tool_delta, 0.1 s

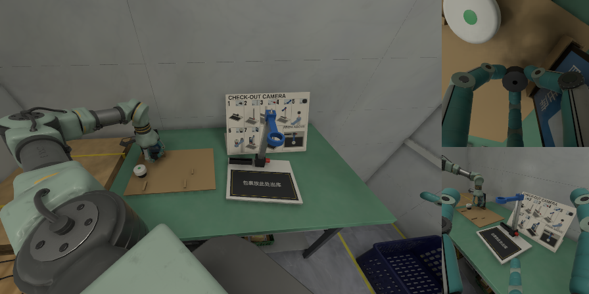R 467 250 188, -70 -9 71, 64 35 68, 142, tips 0 -82 147, 71 41 147, -71 41 147. L -315 540 546, 0 100 -1, -87 0 49, 27, tips 0 21 146, 19 -11 146, -18 -11 145. Base. Head 41 41. Camera 596, 0 66 75, 100 0 0

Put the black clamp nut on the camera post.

R500500500t500500500m500500500 L497496496499498498485t500480490i475514484m524514485 B500500500 E500500
